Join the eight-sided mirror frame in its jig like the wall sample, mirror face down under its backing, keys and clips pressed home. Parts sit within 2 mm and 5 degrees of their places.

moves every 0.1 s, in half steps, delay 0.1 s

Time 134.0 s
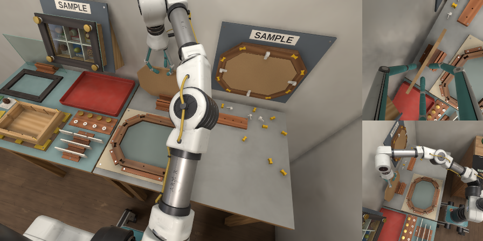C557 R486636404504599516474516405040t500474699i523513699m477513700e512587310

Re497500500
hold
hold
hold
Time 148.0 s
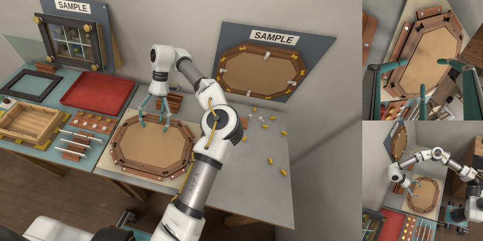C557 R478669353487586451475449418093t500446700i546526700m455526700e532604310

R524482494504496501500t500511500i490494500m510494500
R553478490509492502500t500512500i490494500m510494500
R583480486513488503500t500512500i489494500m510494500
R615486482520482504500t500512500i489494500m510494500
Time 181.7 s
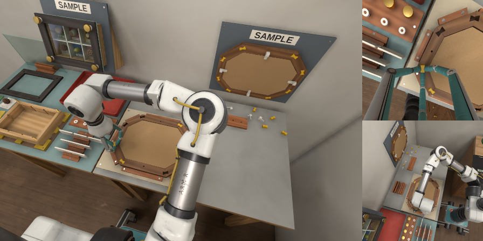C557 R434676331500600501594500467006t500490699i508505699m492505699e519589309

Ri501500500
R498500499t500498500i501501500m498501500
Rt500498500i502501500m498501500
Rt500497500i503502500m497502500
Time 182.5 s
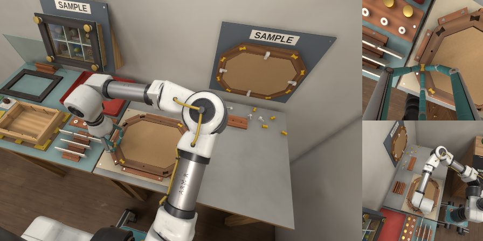C557 R434676331500600500594500467018t500484699i513508699m487508699e519589309

R498494499i504502501m496502501
R501480498t500501500
R514470502500506500500
R535462506500512500500t500503500i498499500m502499500
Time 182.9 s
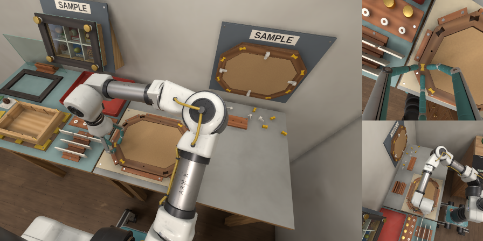C557 R434675331500600500594500467028t500480700i517510700m483510700e519588308

R565466510500524500500e560488467
R599478516500534500500e583494455
R629488521500544500500i499499500e601500444
R648496524498550499500e611510437
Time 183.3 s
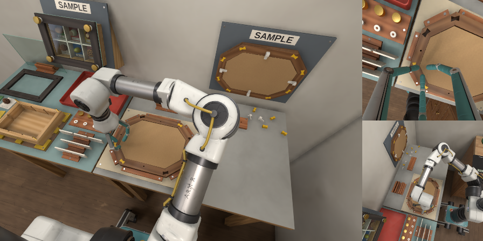C557 R443670332500600501590501457023t500483700i516509700m484509700e527586304

R657496526498554499500m501500500e615516430
R662498525498554499500e609518425
R664498527500556500500
R664498527501556498500
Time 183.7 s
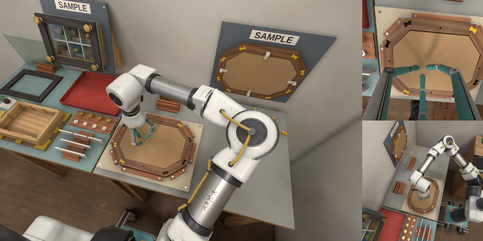C557 R467670336499600500575500433022t500483700i515509700m485509700e545588293

R662498525501556498500
R661498527500556497500
R663498528500556497500e565526430
R663498528498556499500e556524435
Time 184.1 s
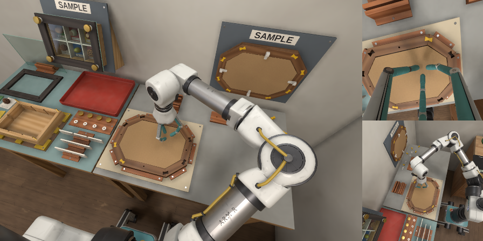C557 R493670341499600501551501414022t500483700i515509700m485509699e559592280

R664498527500556500500
R664500527501556498500
R664500527500556497500
R662498525500554497500
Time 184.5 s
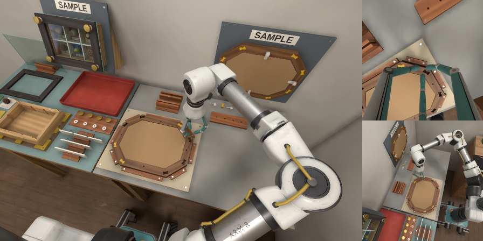C557 R520670345499600500522501402022t500483700i515509700m485509699e568596269

R662498525500554497500e523522470
R662498525501556498500e517516477
R664498527501556498500
R664496527501556498500
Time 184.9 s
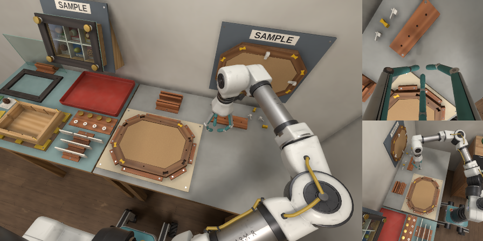C557 R546670350499600500492500400022t500483700i515509700m485509699e572600264

R663496528500556497500
R664498527500556497500
R661498527500556497500
R660498526501554498500
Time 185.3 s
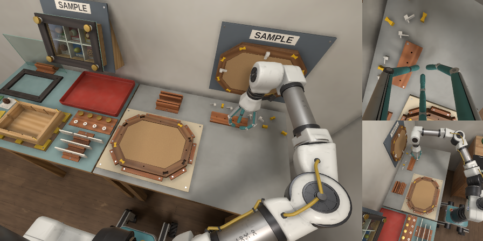C557 R573670354499600500461500408022t500483700i515509700m485509699e573602264

R645506524501550498500
R625520520500542497500
R593532514500532497500
R559534508500520497500
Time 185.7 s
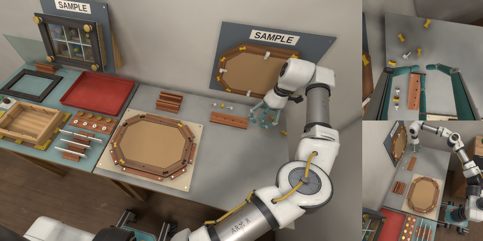C557 R597671358499600500437499422022t500483700i515509700m485509699e571606272

R531528503503512497500
hold
hold
hold
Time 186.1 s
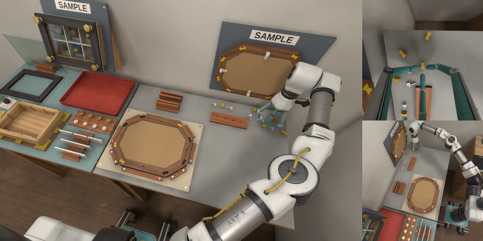C557 R605676360499600500430500428022t500483700i515509700m485509699e570610276

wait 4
R495496496
hold
hold
R495496496
hold
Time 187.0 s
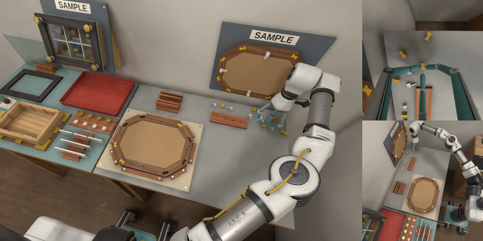C557 R605677360500600501430500428022t500483700i515509700m485509699e570610276

hold
R497508497500502500500
R498520499
R498528499
R497526497
hold
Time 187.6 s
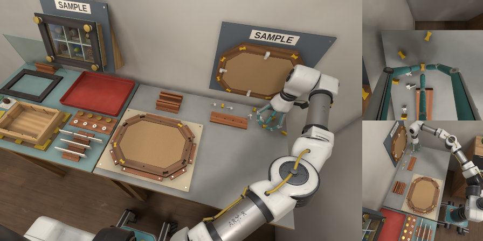C557 R605679360500600501430500429022t500483700i515509700m485509699e570611276

hold
R497502497
hold
R497498497
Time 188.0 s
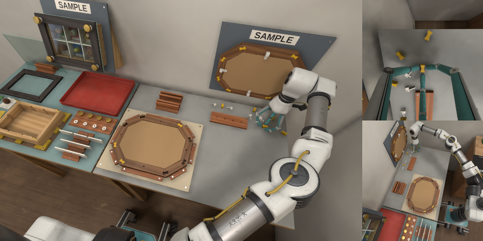C557 R605682360500600501430500429022t500483700i515509700m485509699e571612275

hold
Rt500503500i497499500m502498500
Rt500506500i495498500m504497500
Ri495497500m504497500
Rt500506500i495497500m504498500
